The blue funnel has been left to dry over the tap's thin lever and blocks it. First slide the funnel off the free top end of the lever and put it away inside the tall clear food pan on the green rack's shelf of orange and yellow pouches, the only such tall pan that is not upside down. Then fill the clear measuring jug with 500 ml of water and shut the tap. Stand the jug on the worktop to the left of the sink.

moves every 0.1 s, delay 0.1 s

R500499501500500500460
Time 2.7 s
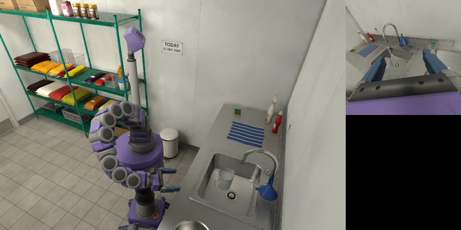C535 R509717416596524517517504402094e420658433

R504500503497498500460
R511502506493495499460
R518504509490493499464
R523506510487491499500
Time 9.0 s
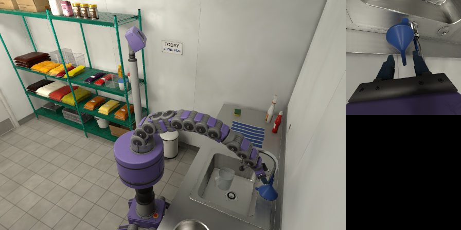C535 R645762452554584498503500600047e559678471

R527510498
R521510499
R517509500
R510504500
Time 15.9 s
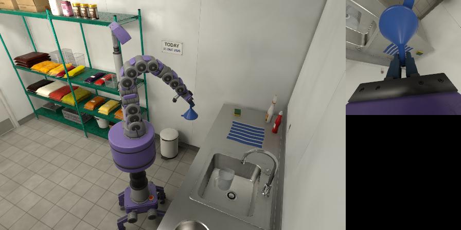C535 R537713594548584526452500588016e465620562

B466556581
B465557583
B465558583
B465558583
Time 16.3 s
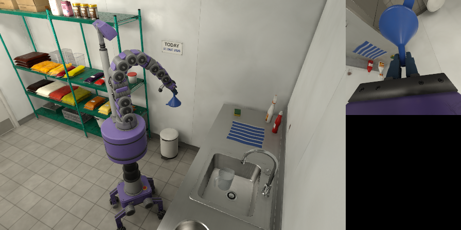C535 R503713640540584537432500573016e441620591

B466557582
B466556581
B467554578
B468553576
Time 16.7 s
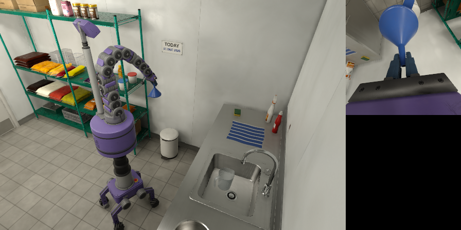C535 R457713678530584546416500554016e410620615

B470550573
B472548570
B474545564
B476542560
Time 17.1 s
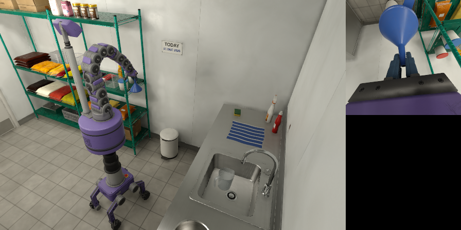C535 R409713700519584551406500534016e378620628

B479538554
B481533547
B484528540
B487523533
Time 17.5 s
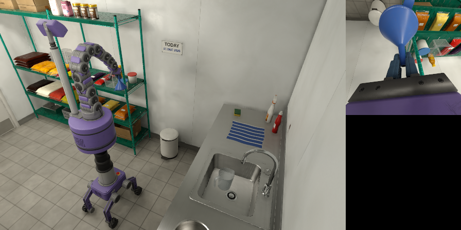C535 R371713710510584554402500518016e353620634

B490519526
B493513519
B496508511
hold
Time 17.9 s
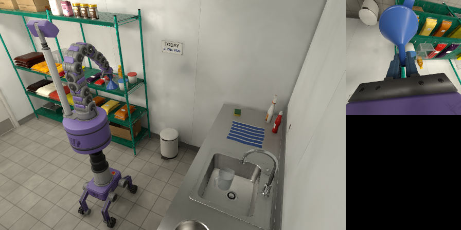C535 R352713712505584554400500509016e340620634

B501503500
B502507501
B504512502
B505517502
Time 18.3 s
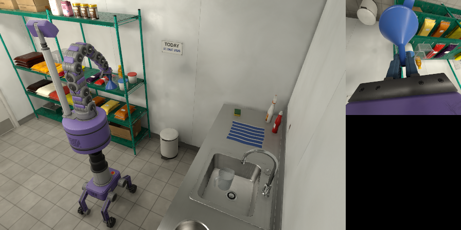C535 R350713713504584555400500509016e338620635

B506523502
B507527503
B508530504
B509534505
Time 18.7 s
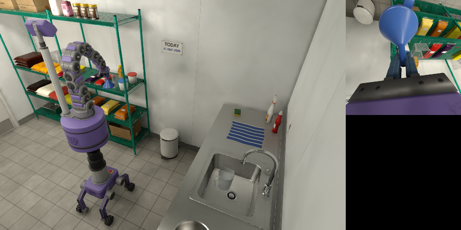C535 R341713719504584555400500508016e328620642

B510538505
B511541505
B512545506
B513550507
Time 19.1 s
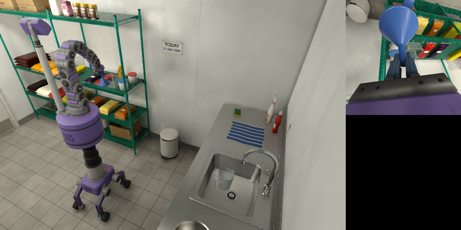C535 R325713729503584555400500506016e314620652

B514553507
B515556507
B516558507
B516561508
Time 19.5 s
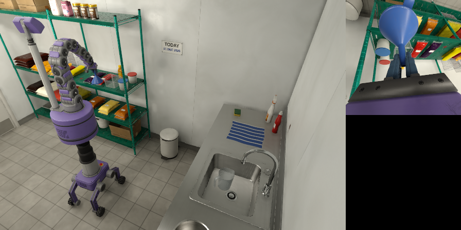C535 R304713744502584555400500504016e294620666

B517564508
B517566508
B518568509
B518568509
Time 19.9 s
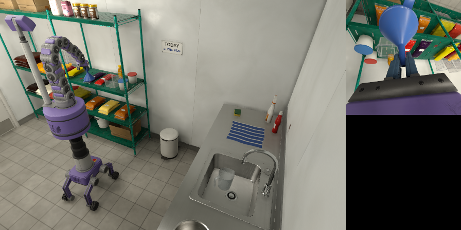C535 R277713760501584555400500502016e269620682

B519571509
B519571509
B519572509
B519572509
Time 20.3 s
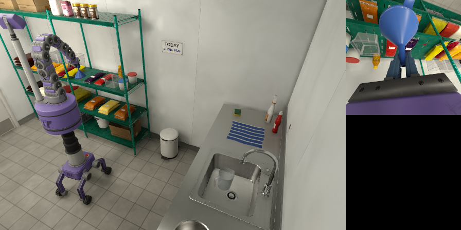C535 R247713778499584555400500499016e241620700

B519572509
B518571510
B518571510
B519570509
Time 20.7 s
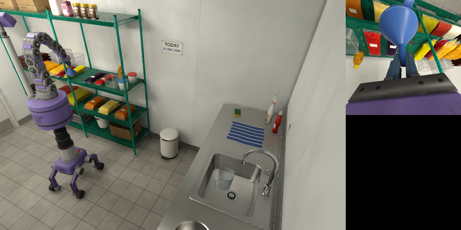C535 R215713795498584555400500496016e212620717

B519570509
B518568509
B517566508
B517565508
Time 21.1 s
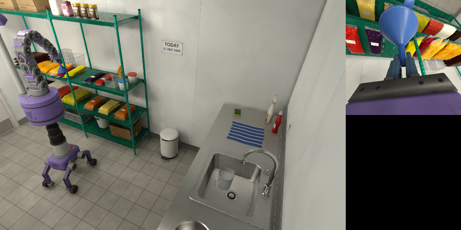C535 R184713811496584554400500493016e183620732

B516562508
B516560508
B515556507
B514553507
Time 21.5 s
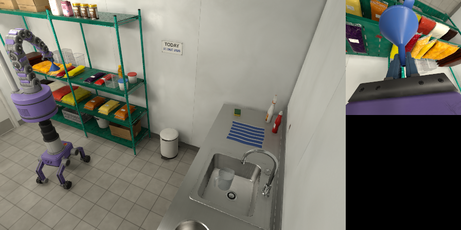C535 R159713823495584554400500491016e157620746

B513550506
B512546506
B511543506
B511539505
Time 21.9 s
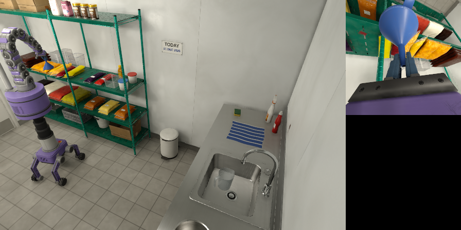C535 R132713835494584554401500489016e136620756

B510535504
B508532504
B507527504
B506522503
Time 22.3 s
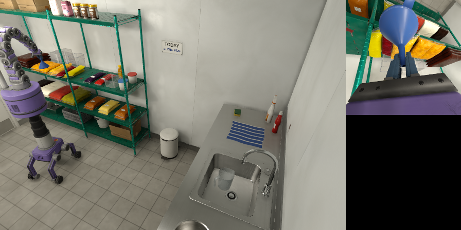C535 R116713842493584554401500488016e121620763

B505517502
B504513502
B503509501
hold
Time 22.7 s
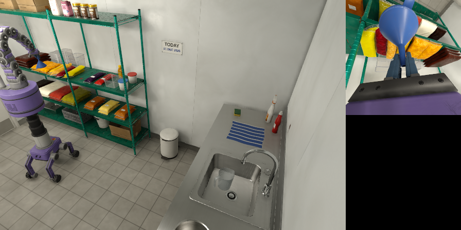C535 R107713845493584554401500487016e113620767

hold
hold
hold
hold
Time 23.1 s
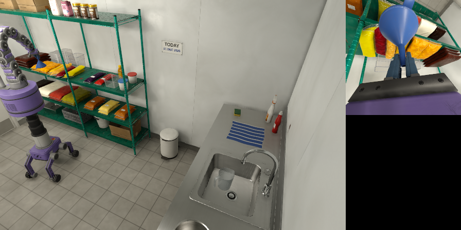C535 R107713846493584554401500487016e112620767

hold
B501501500
B505504497
B513509493
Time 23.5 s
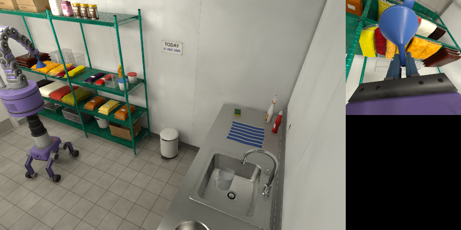C535 R106713846493584554401500487016e111620767

B522515489
B530521485
B536527481
B542531478
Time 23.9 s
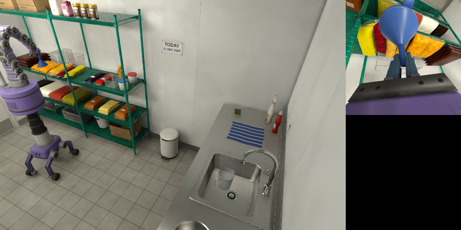C535 R107713853494584555401500489016e108620777

B547533476
B552536474
B554537473
B556538472
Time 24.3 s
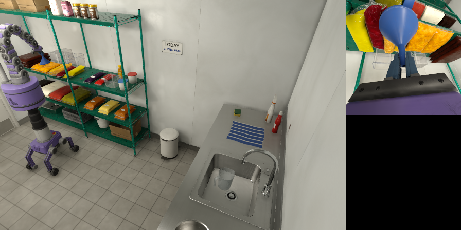C535 R105713877498584555400500497016e101620799

B556538472
B553537473
B551535474
B547533476
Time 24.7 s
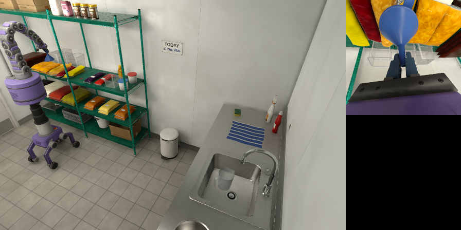C535 R105713904503584554400500506016e096620826

B542530479
B535525482
B528520485
B521515489
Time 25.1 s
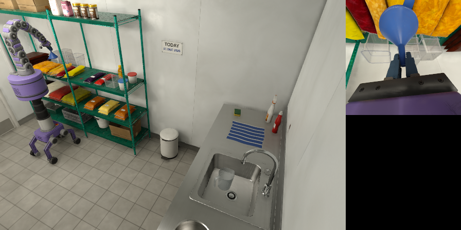C535 R107713924507584554401500512016e093620846

B513509493
hold
hold
hold
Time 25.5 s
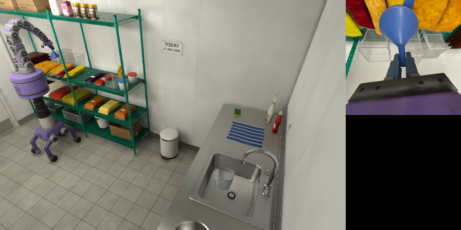C535 R109713931508584554401500514016e093620853

hold
hold
hold
hold
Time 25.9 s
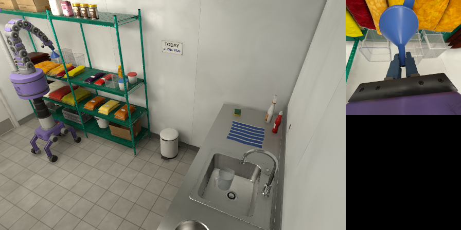C535 R110713930508584554401500514016e093620853

hold
hold
R502499500
R511499507500502500500
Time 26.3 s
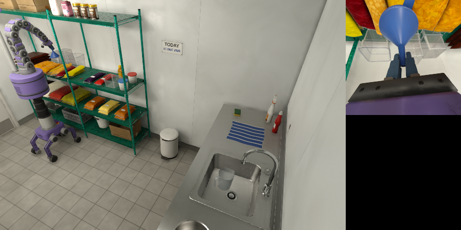C535 R109713930508584554401500514016e092620854

R522499515500504500500
R532500522499505500500
R538499526499506500500
R540499528499507500500
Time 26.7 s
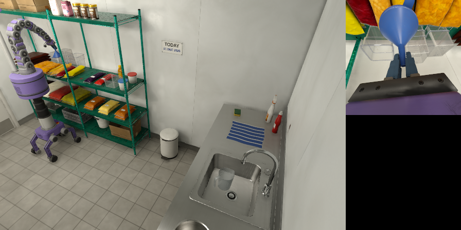C535 R118713937510584553402500519016e097621861

R541499529500508500500
R541499529500508500500
R542498530500507500500
R542500530500507500500
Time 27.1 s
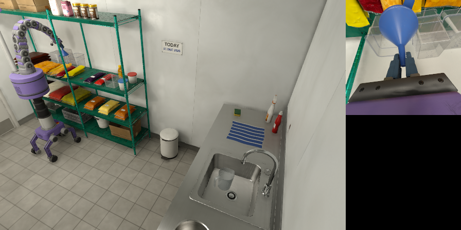C535 R135713950515586550405500530016e105624875

R541500529500507500500
R539498527500507500500
R536498525500507500500
R528499519500505499500
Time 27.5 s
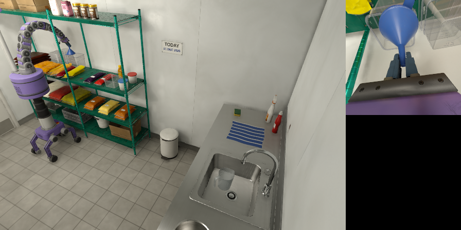C535 R153714964519587546408500539016e114631889

R520499513500503499500
R510497506501502500500
hold
hold
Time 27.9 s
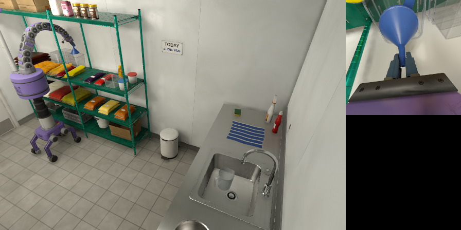C535 R162714971522587545410500544016e119635895

hold
hold
hold
R501512502
R502527504
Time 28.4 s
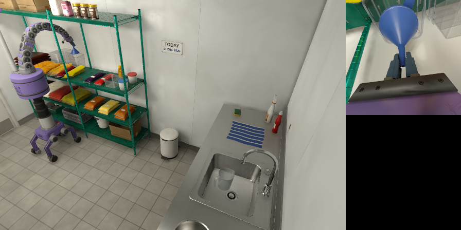C535 R162714971522586545410500545016e120635895

R502538503
R500541500
R499541498
R499542498
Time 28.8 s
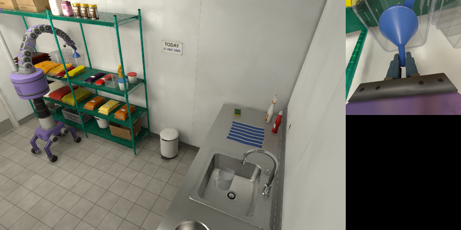C535 R163730972522587545410500545016e122643900

R500544498
R500544498
R499540498
R500536499
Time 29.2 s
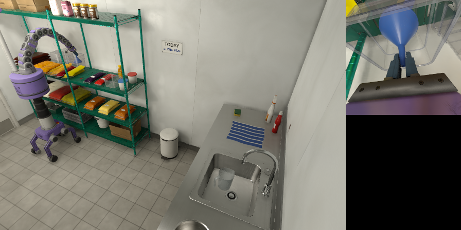C535 R163747972522587545411500545016e126655905

R500530498
R500521499
R499515498
R499512498
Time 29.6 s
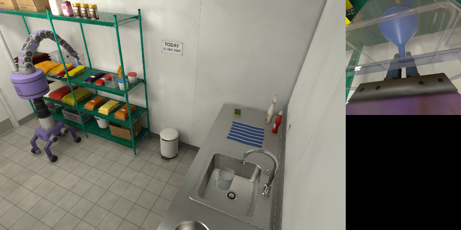C535 R163764972522586545411500545016e129664909

R500507499
hold
hold
R500499499
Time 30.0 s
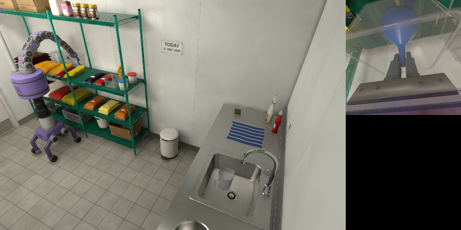C535 R163767972522586545410500545016e129667910

hold
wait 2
R500499499500500500526
hold
hold
